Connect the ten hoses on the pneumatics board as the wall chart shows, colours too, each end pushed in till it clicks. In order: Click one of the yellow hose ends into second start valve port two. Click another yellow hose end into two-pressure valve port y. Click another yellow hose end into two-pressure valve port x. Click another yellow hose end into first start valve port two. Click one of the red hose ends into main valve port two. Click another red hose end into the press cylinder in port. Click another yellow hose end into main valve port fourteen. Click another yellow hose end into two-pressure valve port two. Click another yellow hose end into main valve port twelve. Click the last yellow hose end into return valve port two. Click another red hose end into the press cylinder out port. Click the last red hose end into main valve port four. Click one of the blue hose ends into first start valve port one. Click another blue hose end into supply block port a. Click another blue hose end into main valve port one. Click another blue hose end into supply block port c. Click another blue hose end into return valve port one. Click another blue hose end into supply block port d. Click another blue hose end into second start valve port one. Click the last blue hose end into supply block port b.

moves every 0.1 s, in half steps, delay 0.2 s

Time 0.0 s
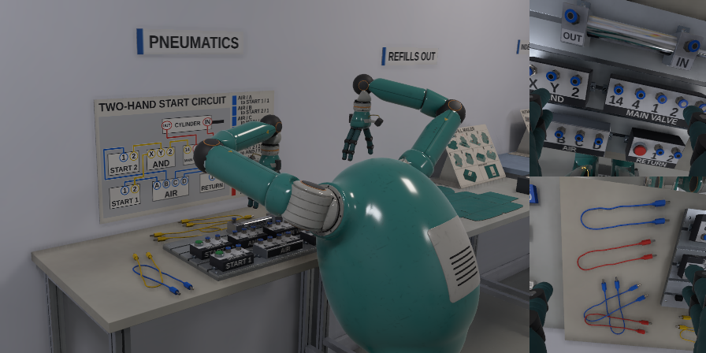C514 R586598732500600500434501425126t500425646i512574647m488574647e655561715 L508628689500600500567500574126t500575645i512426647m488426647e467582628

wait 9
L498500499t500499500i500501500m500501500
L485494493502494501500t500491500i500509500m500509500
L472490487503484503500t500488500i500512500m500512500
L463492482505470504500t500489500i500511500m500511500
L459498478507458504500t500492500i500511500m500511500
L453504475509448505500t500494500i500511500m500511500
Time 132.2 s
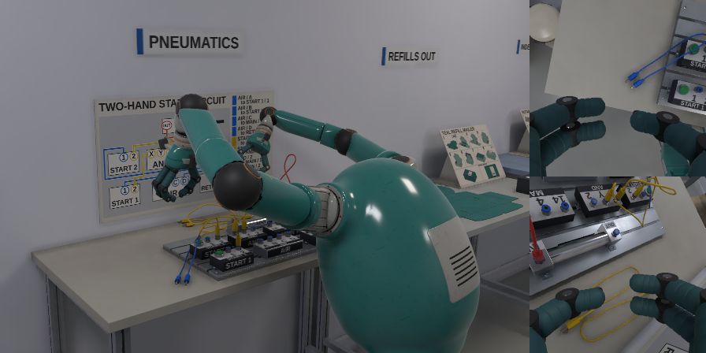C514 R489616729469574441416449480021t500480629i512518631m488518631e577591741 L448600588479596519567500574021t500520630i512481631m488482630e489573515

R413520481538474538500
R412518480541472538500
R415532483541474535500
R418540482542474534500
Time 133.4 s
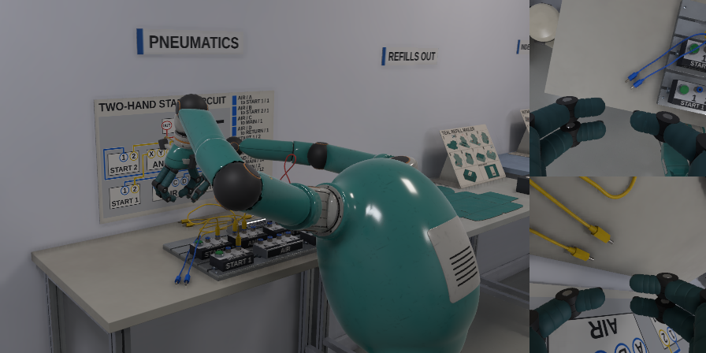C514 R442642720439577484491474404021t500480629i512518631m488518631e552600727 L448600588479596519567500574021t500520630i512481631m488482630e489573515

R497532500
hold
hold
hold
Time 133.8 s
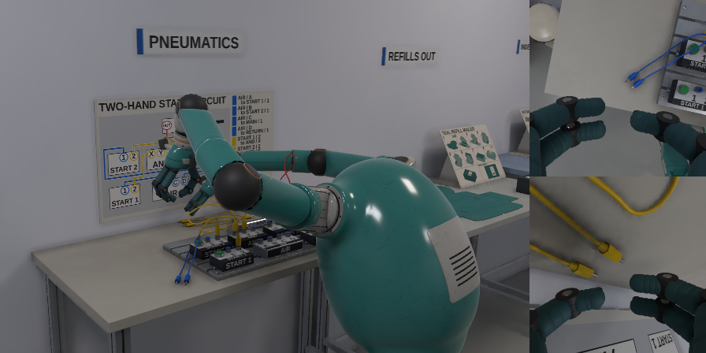C514 R440651720437576488496482402021t500480629i512518631m488518631e552606727 L448600588479596519567500574021t500520630i512481631m488482630e489573515

R499524502
R497546500500498500500
R497550500
R497532500
R500522500
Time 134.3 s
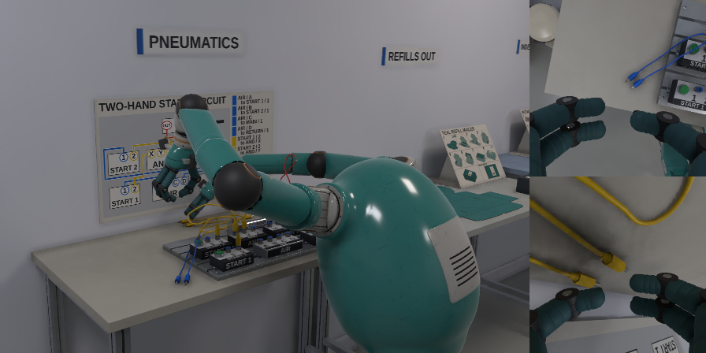C514 R440656720437577488497482402021t500480629i512518631m488518631e551609726 L448600588479596519567500574021t500520630i512481631m488482630e489573515

R501516498
R500508500
hold
Rt500500501
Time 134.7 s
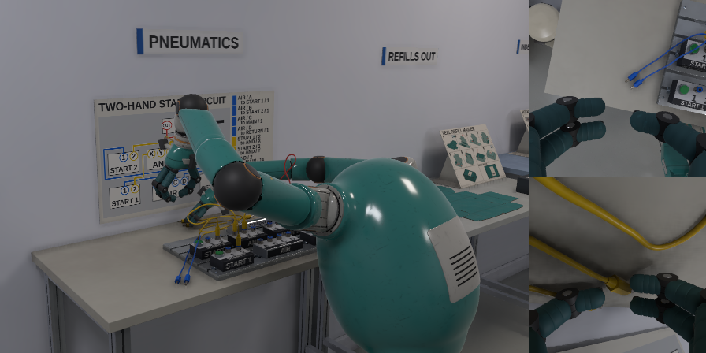C514 R440661720437576488497482402021t500480629i512518631m488518631e551612725 L448600588479596519567500574021t500520630i512481631m488482630e489573515

hold
Rt500504501i500496500m500495500
Rt500505500i500495500
Rt500505500i500495500m500494500
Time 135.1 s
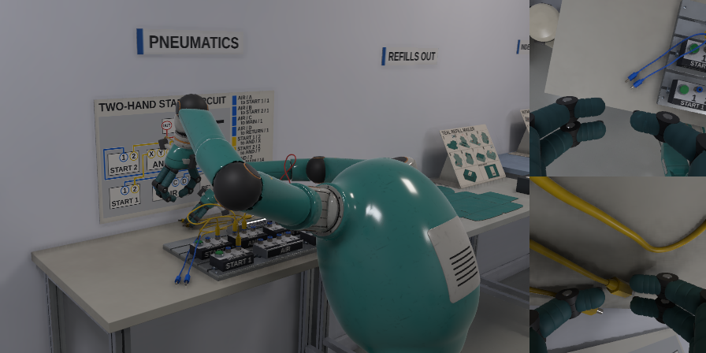C514 R440661720437576488497482402021t500480630i512518631m488518631e551612725 L448600588479596519567500574021t500520630i512481631m488482630e489573515

Rt500504499i500495500m500494499
Rt500503500i500495500m500494500
Rt500503500i500495500m500495500
Rt500503500i500495500m500495500
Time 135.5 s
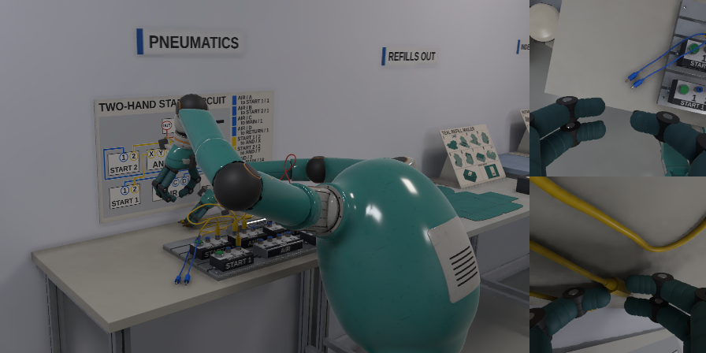C514 R440661720437576487497482402011t500485630i512515630m488513631e551612725 L448600588479596519567500574021t500520630i512481631m488482630e489573515

Rt500502498i500497499m500498499
Rt500509493i500492495m500493495
Rt500515488i500486491m500489491
Rt500517488i500484490m500488492
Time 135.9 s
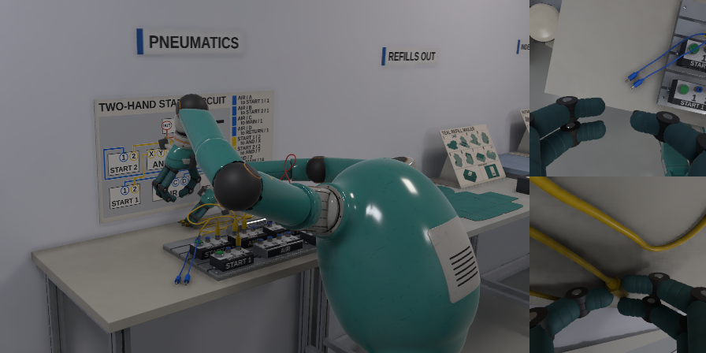C514 R440661720437576487497481402004t500487630i512512631m488507631e551612725 L449600588479596519567500574021t500520630i512481631m488482630e489573515

Rt500517488i500481489m500491495
Rt500516489m500493497
Rt500516489i500480489m500493496
Rt500517488i500479488
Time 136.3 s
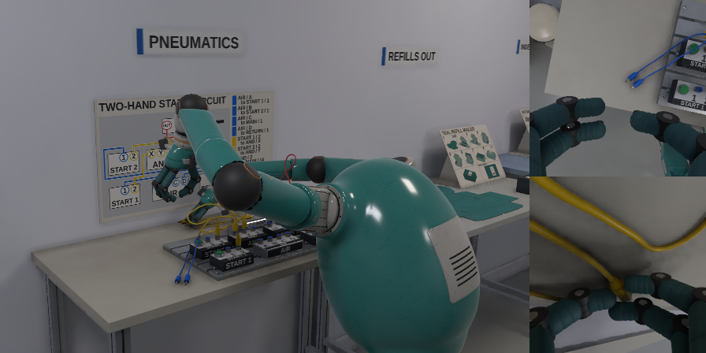C514 R440661720437576487497482402000t500490628i512513631m488499625e551612725 L448600588479596519567500574021t500520630i512481631m488482630e489573515

hold
R500498500e502492501
R500490500t500517488m500492495e500488503
R500478500t500516489i500479488m500493496e500486503
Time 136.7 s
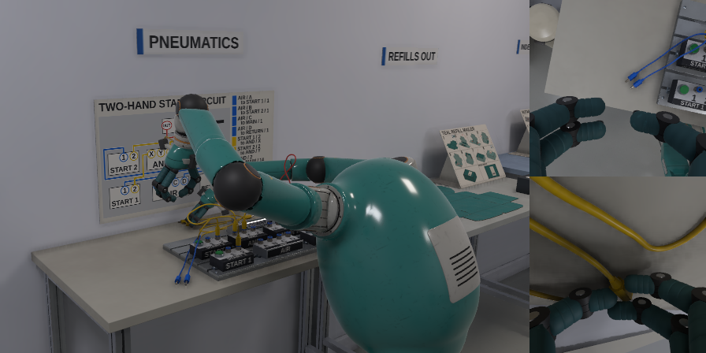C514 R440661720437576487497482402000t500491628i512513631m488498626e551612725 L448600588479596519567500574021t500520630i512481631m488482630e489573515

R500468500t500512492i500481490m500496497e503484503
R499456502t500509495i500484492m500499499e503476503
R503450500502498501500t500507496i500486493m500500499e503472505
R514446496514492502500
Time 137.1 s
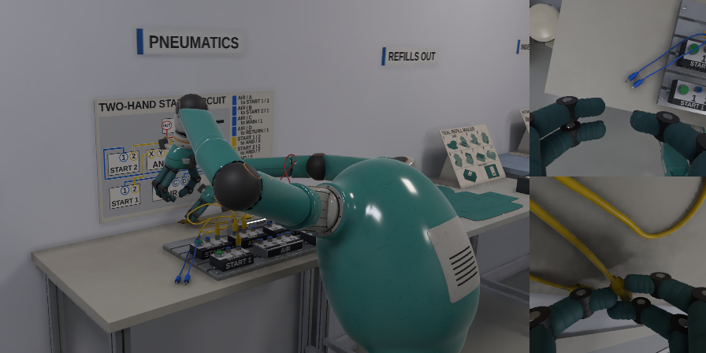C514 R440657720437576488497482402000t500491629i512513632m488498627e551609726 L448600588479596519567500574021t500520630i512481631m488482630e489573515

R528446489533486502500m500500499
R541454483544480501500
R549460479551474499500
R558470478555472497500
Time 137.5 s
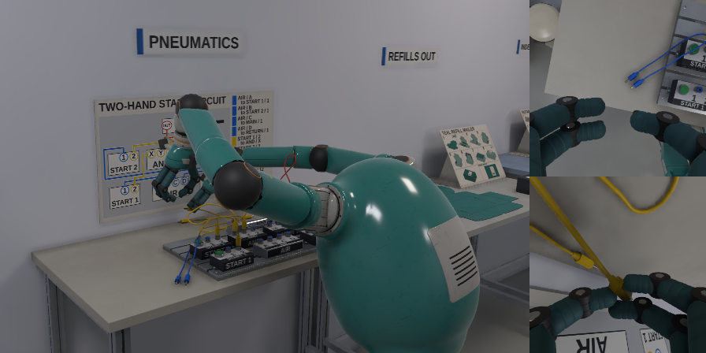C514 R443646719437577493503493400000t500490630i512513632m488499627e554601729 L448600588479596519567500574021t500520630i512481631m488482630e490573514

R562474477558472494500t500508495i500485492m500498499
R563476475559472490500i500486492e519442503
R562478474559472487500t500509494i500485491m500497498e515442497
R563482475557474486500t500511492i500483490m500496497e508448494
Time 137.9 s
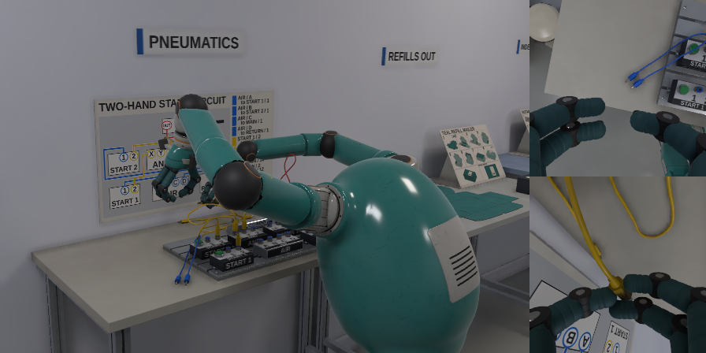C514 R455638715437577513523533408000t500490630i512513632m488499627e561590733 L448600588479596519567500574021t500520630i512481631m488482630e490573514

R566484475555474481500t500513491i500482489m500494496
R565486476556474477500t500515489i500480487m500493495
R563488475556476474500t500516488i500479486m500492494
R565490474553476472500t500517487i500478485m500492493
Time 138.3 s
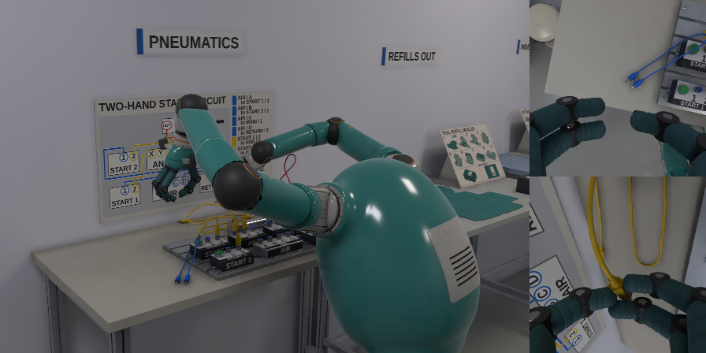C514 R469634710441574533544564437000t500490630i512513632m488499627e564578732 L448600588479596519567500574021t500520630i512481631m488482630e489573514

R566490475553478469500t500518487i500477485m500491493
R566492475553478466500e478454458
R565494474551480465500e475454452
R563496475548482462500
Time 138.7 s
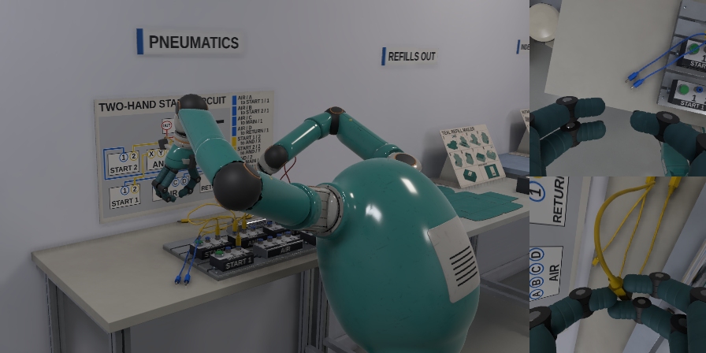C514 R483631705448568552566570475000t500491630i512513632m488498627e562569726 L448600588479596519567500574021t500520630i512481631m488482630e489573515

R562500477545484462500
R555502479541486464500
R550504482534490469500t500516489i500478486m500492494
R543510484521494478500t500514490i500479487m500494495
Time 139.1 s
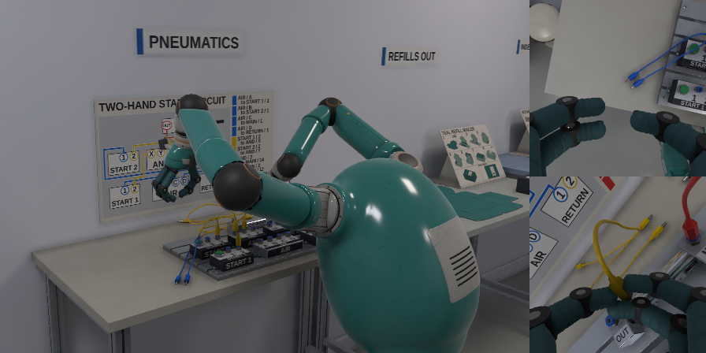C514 R497630700456559568585552510000t500491630i512513632m488498628e557561716 L448600588479596519567500574021t500520630i512481631m488482630e489573515

R537518487512498486500t500511493i500482489m500497497
R521514494t500507496i500485491m500499499
hold
hold
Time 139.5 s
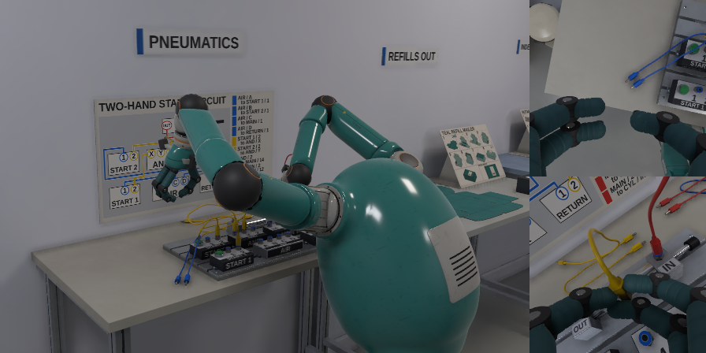C514 R507632696462553576591534523000t500491630i512513632m488498628e551559709 L448600588479596519567500574021t500520630i512481631m488482630e489573515

hold
hold
hold
hold
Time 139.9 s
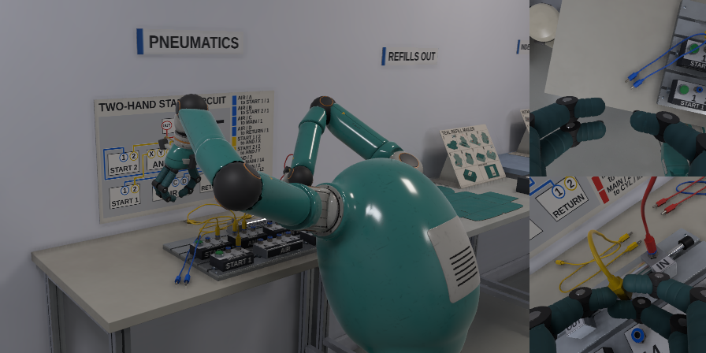C514 R507633696462553576592534522000t500490630i512512632m488498628e551560709 L448600588479596519567500574021t500520630i512481631m488482630e489573515

hold
R500504487505500504500e486488470
R504510474509500508500e471484441
R503516469510502506500e464496438
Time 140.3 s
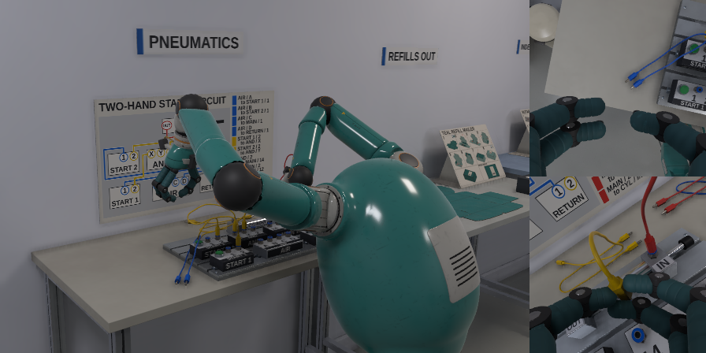C514 R507633696462552576591534522000t500490630i512512632m488498628e551560709 L448600588479596519567500574021t500520630i512481631m488482630e489573515

R503520471509502505500e466504442
R501522480e475502452
R502522488e485500466
R501520496
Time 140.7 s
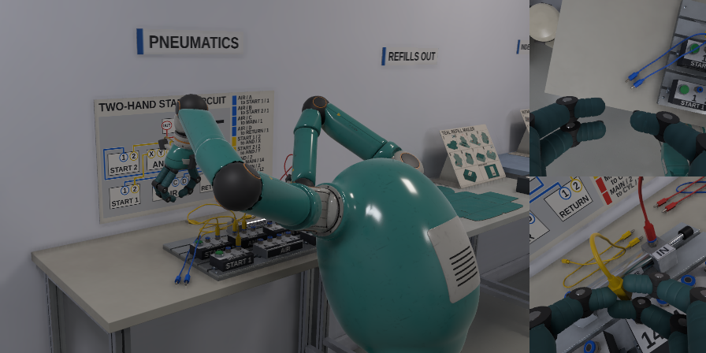C514 R508636690460545580590537524000t500490630i512512632m488498628e544558697 L448600588479596519567500574021t500520630i512481631m488482630e489573515

R500518500
R500516500
R500514500
R500512500
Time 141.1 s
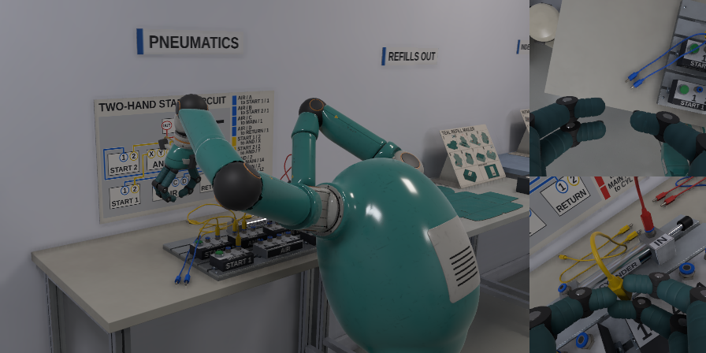C514 R508640689460545580590537524000t500490630i512512632m488498628e541559692 L448600588479596519567500574021t500520630i512481631m488482630e489573515

R500512500
R500512500
R500514500t500510495i500483490m500497498
R500512500t500512493i500482488m500496496
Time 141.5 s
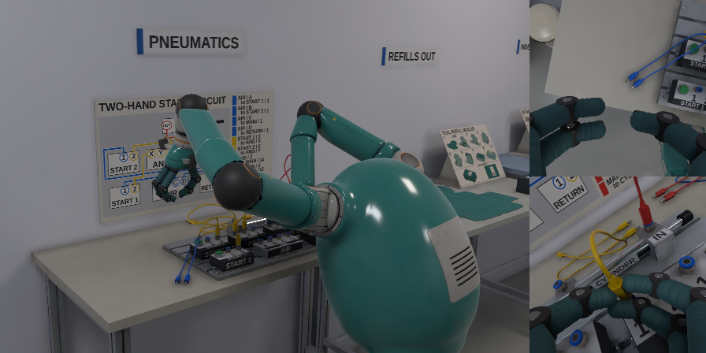C514 R508643689460545580590537524000t500490630i512512632m488498628e540562692 L448600588479596519567500574021t500520630i512481631m488482630e489573514

Rt500514492i500480487m500495496
Rt500515490i500479485m500493494
Rt500517488i500478484m500492493
R500506500t500518488i500477484m500491493
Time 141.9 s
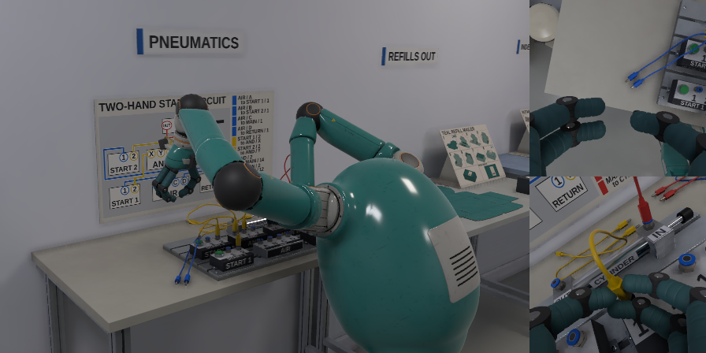C514 R508644689460545580590537524000t500490630i512512632m488498628e539563692 L448600588479596519567500574021t500520630i512481631m488482630e489573514

R500508500
R500510500
R500516500
R500522500
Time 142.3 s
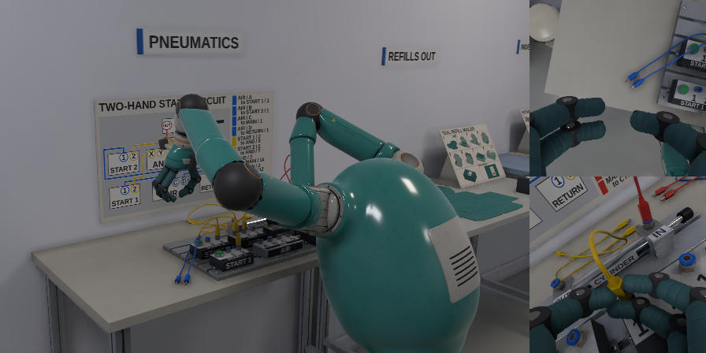C514 R508644689460545580590537524000t500490630i512512632m488497628e539563692 L448600588479596519567500574021t500520630i512481631m488482630e489573514

R500526500
R500526500t500520484i500479488
hold
hold
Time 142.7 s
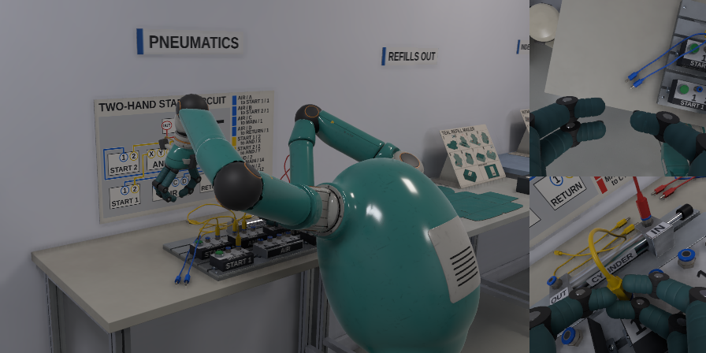C514 R508646689460544580590537524000t500490630i512512631m488497628e538564691 L449600588479596519567500574021t500520630i512481631m488482630e489573514

hold
R500508500
R500500500
R500498500
R500498500
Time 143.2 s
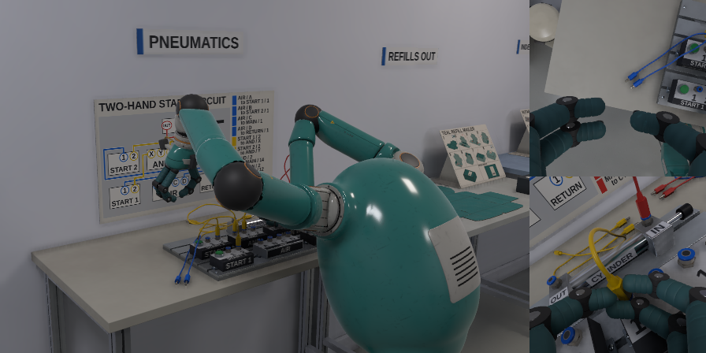C514 R508646689460545580590537524000t500490630i512512632m488497628e538564691 L449600588479596519567500574021t500520630i512481631m488482630e489573515

Rt500516488i500481490m500494495
Rt500513491i500484492m500497497
Rt500508494i500489495m500499498
Rt500503498i500496498m500499499
R498498499t500499500i500501500m500501500
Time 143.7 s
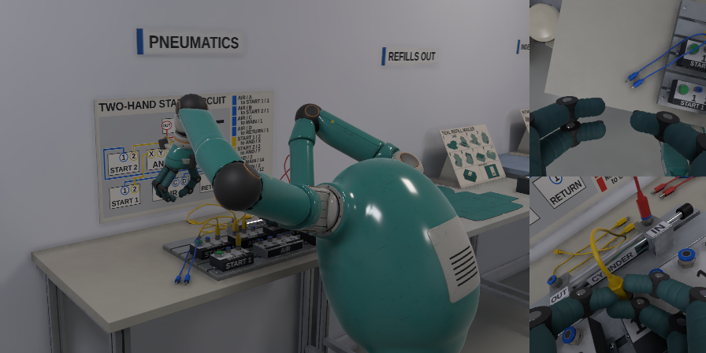C514 R508645689460545580590537524000t500491630i512512632m488497628e538564692 L448600588479596519567500574021t500520630i512481631m488482630e489573514

R500496497t500498500i500502500m500502500
R501494496t500496500i500503500m500503500
R503492490t500495500i500503500m500504500
R509490484t500490501i500509499m500517501
R516478469t500493500i500505499m500517502
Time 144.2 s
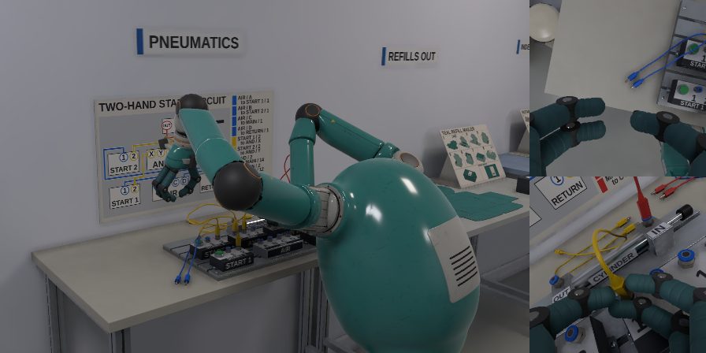C514 R508644688460545580590537524001t500489630i512515632m488499628e539563691 L448600588479596519567500574021t500520630i512481631m488482630e489573514

R523466454t500496499i500501499m500514502
R527462447i500498499
R527462452
R517458496
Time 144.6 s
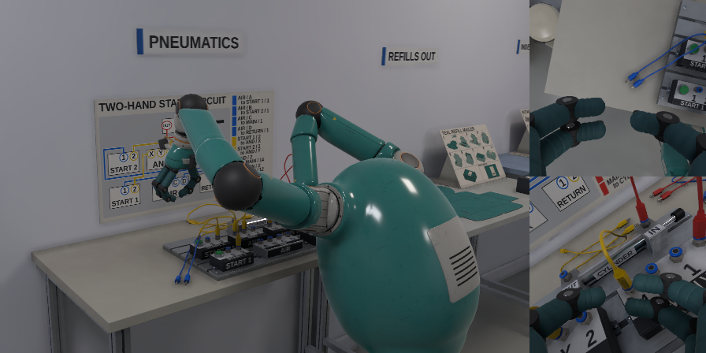C514 R510641683460545580590537524019t500481630i512521631m488514630e539560687 L448600588479596519567500574021t500520630i512481631m488482630e489573515

R508456543m500501500
R504454566
R502452562499502502500
R489442543490504512500
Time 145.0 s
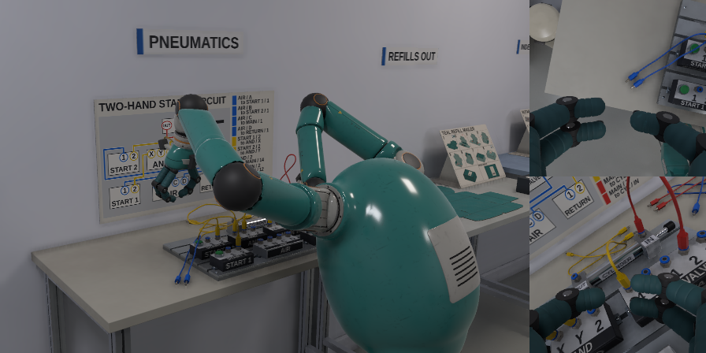C514 R515631680460545580590537524021t500480629i512519631m488518630e543554689 L448600588479596519567500574021t500520630i512481631m488482630e489573514

R475434526481508523500
R459438523473514532500
R448450527468518538500e548490546
R437462533463520540500
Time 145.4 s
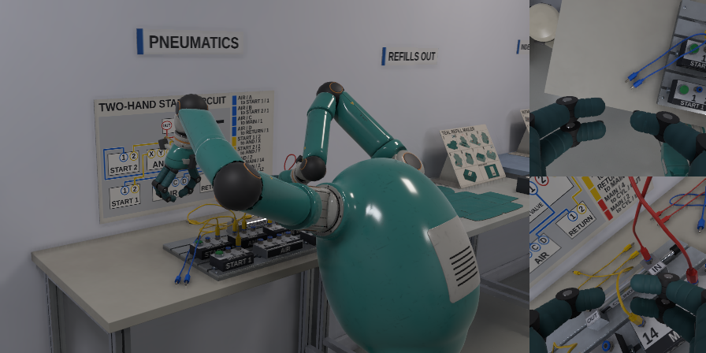C514 R513618690459548577587546518021t500480629i512519631m488518630e557547702 L448600588479596519567500574021t500520630i512481631m488482630e489573514

R429468537462520541500
R425480539459522542500
R424488540459524542500
R424494540459524539500
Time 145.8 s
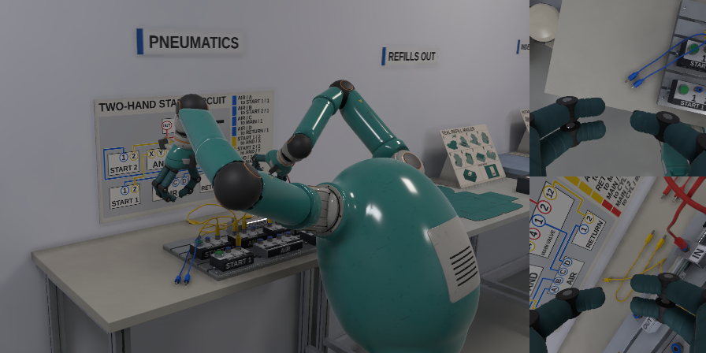C514 R500609697455555570571570491021t500480629i512519631m488518630e565547712 L448600588479596519567500574021t500520630i512481631m488482630e490573514

R425500539458524537500e499534528
R427506540457524535500e495536525
R424512540457526535500e488542524
R426518537456526533500e483544520
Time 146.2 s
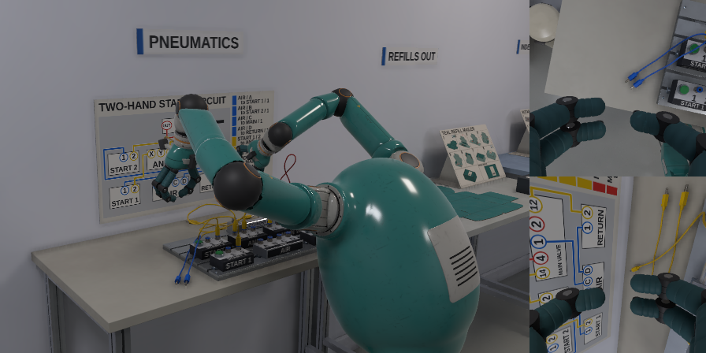C514 R484608705450561561543579456021t500480629i512519631m488518630e566555719 L448600588479596519567500574021t500520630i512481631m488482630e489573514

R426526537456528530500
R429532537454528529500
R432536534455530528500
R436544532454530526500
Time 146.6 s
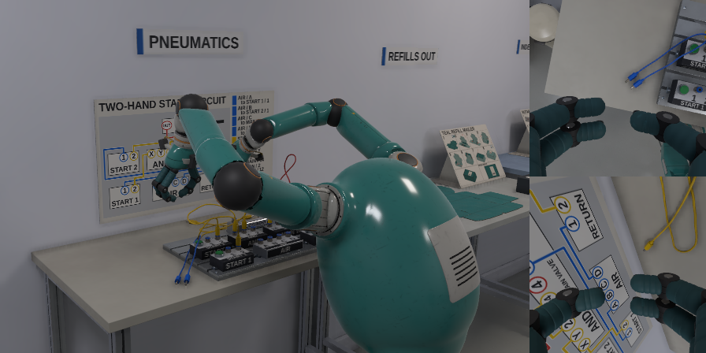C514 R468612714446567551512566426021t500480629i512519631m488518630e562564723 L448600588479596519567500574021t500520630i512481631m488482630e489573514

R440550530452530525500
R444558529454532524500
R450564525453532521500e477554499
R459568520455530519500
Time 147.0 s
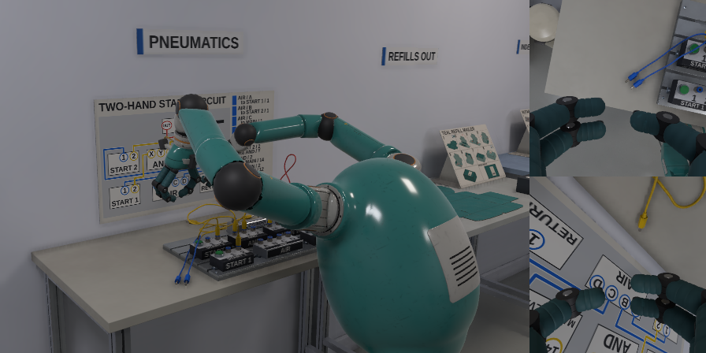C514 R454621721443572540483537409021t500480629i512519631m488518630e556576725 L448600588479596519567500574021t500520630i512481631m488482630e489573514

R467570517456530518500
R476570513459528515500
R484570510464524511500
R490562505478516507500
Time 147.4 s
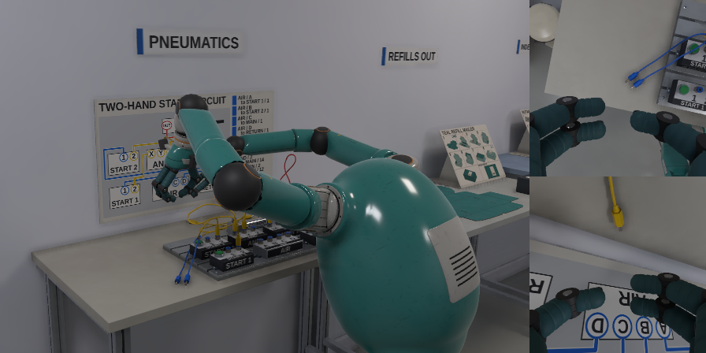C514 R444635726440575529457501410021t500480629i512519631m488518630e552589725 L448600588479596519567500574021t500520630i512481631m488482630e489573515

R496554502489508504500
R498530499
R500510500
hold
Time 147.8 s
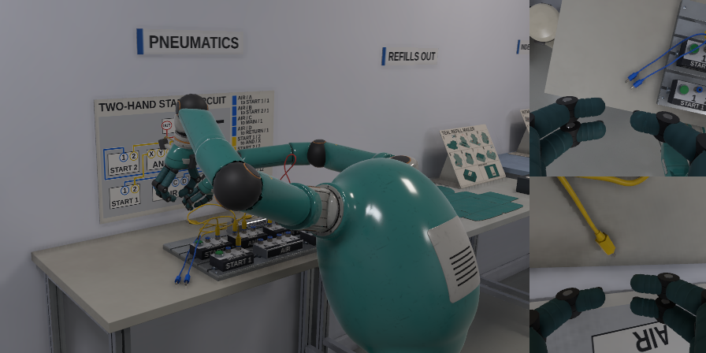C514 R442649728439576522447482418021t500480629i512519631m488518630e551599726 L448600588479596519567500574021t500520630i512481631m488482630e489573515

hold
R504526501500502500500
R506550502500504500500
R504550501e498518499
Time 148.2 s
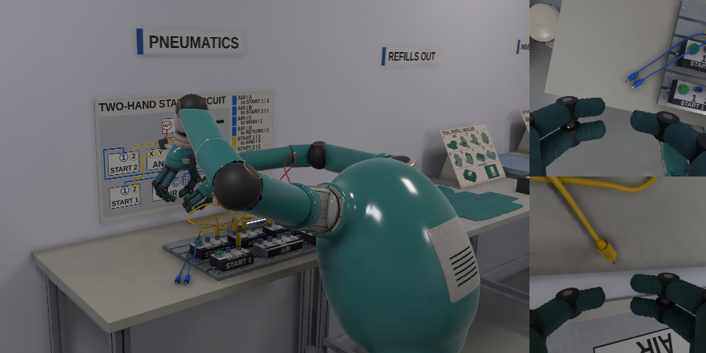C514 R442651728439576522446481418021t500480629i512519631m488518630e551600726 L448600588479596519567500574021t500520630i512481631m488482630e489573515

R502532501
R500522500
R500518500
R500508500
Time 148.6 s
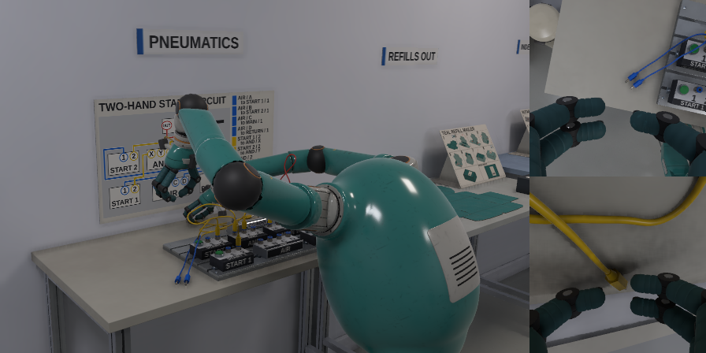C514 R442660728439576523445481419021t500480629i512519631m488518630e551603726 L448600588479596519567500574021t500520630i512481631m488482630e489573514

hold
hold
Rt500505500i500495500m500495500
hold
Ri500495500m500495500
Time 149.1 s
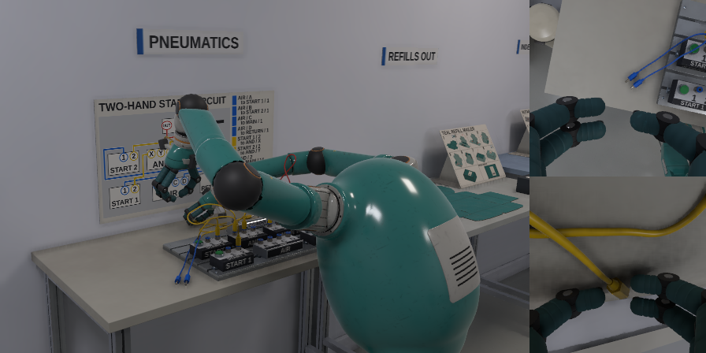C514 R442661728439576523445481419021t500480629i512519630m488518630e550605725 L448600588479596519567500574021t500520630i512481631m488482630e489573514

Rt500503500i500495500m500495500
Rt500503500i500495500m500495500
Rt500503500i500495500m500495500
Rt500503500i500495500m500495500
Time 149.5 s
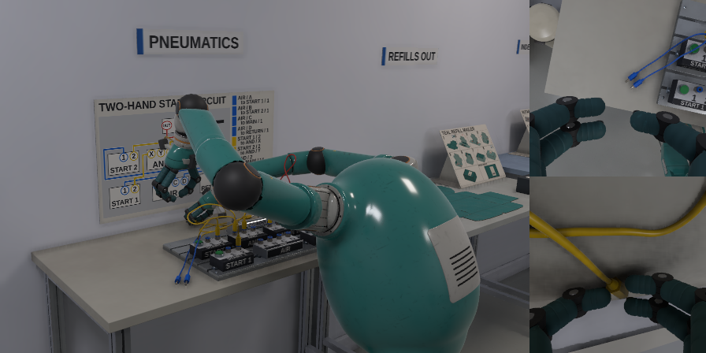C514 R442661728439576523445481419010t500486630i512514630m488512631e550604725 L448600588479596519567500574021t500520630i512481631m488482630e489573514

Rt500499500i500501500m500495500
Rt500502498i500498499m500498499
Rt500510493i500491495m500494495
Rt500516488i500486492m500489491
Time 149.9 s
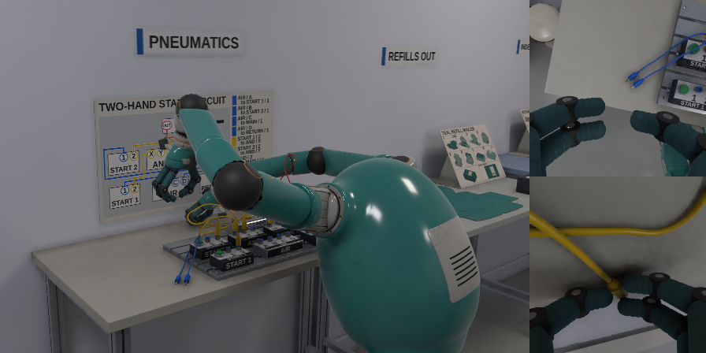C514 R442661728439576523445481419005t500487630i512512631m488507631e550604725 L448600588479596519567500574021t500520630i512481631m488482630e489573514

Rt500517487i500483490m500489492
Rt500517489i500481490m500492496
Rm500493497
hold
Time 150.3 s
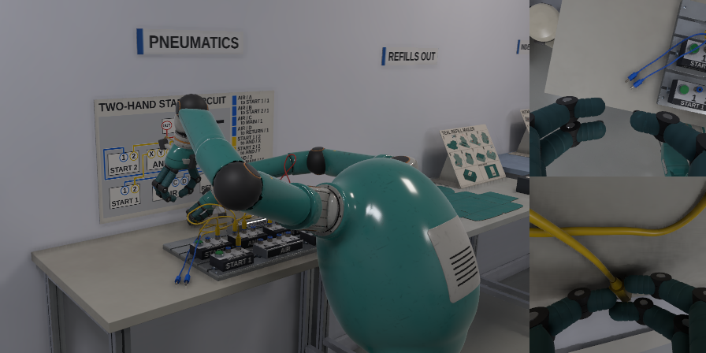C514 R442661728440576523445481419000t500490628i512513630m488499625e550604725 L448600588479596519567500574021t500520630i512481631m488482630e489573514

Rt500517488i500479488m500492495
hold
R498500499
R498496499
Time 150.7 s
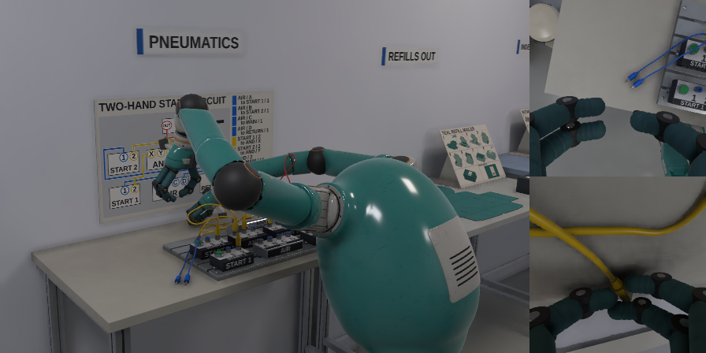C514 R443661728440576523445481419000t500491629i512514631m488498626e551604725 L448600588479596519567500574021t500520630i512481631m488482630e489573514

R497486500
R499472502t500514490i500480489m500495496
R500462500t500511493i500482491m500497498
R501454498t500507496i500485493m500501500
